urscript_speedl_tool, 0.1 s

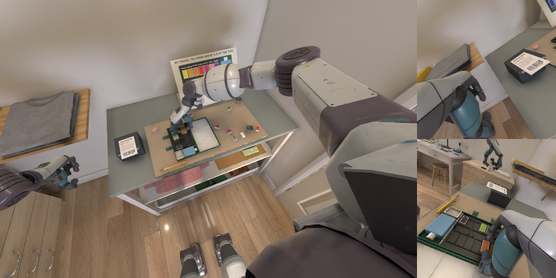R -145 707 527, 14 98 -13, -95 9 -31, 12, tips 24 35 133, 26 79 135, 9 55 79. L -558 620 223, 0 100 -1, 38 -1 -93, 17, tips 24 -32 133, 26 -84 135, 8 -54 93. Camera 733, 0 83 55, 100 0 0

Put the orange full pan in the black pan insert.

speedl(in_tool([-0.008, -0.002, 0.015, -0.26, 0.40, -0.13]), a=5) # right
rq_move(255) # right
set_thumb([0.000, 0.000, 0.000]) # right
set_index([0.000, 0.000, 0.000]) # right
set_middle([0.000, 0.000, 0.000]) # right
speedl(in_tool([0.000, 0.000, 0.000, 0.00, 0.00, 0.00]), a=5) # left
rq_move(218) # left
set_thumb([0.000, 0.000, 0.000]) # left
set_index([0.000, 0.000, 0.000]) # left
set_middle([0.000, 0.000, 0.000]) # left
